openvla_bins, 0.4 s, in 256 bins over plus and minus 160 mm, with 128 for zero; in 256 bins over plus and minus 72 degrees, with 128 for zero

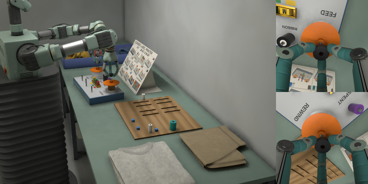R -171 -113 2041, 0 92 39, 78 -24 57, 26, tips 0 -19 146, 19 11 146, -19 11 146. L -285 -215 2271, -11 93 36, -90 -24 36, 25, tips 0 19 146, 20 -11 146, -17 -10 146. Base. Camera 866, 0 -92 -40

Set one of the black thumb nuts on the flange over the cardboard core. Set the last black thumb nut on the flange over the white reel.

127 139 131 128 128 128 20 128 128 128 128 128 128 128 128 128 127 140 133 130 129 126 19 128 128 128 128 128 128 128 128 128 128 128 128
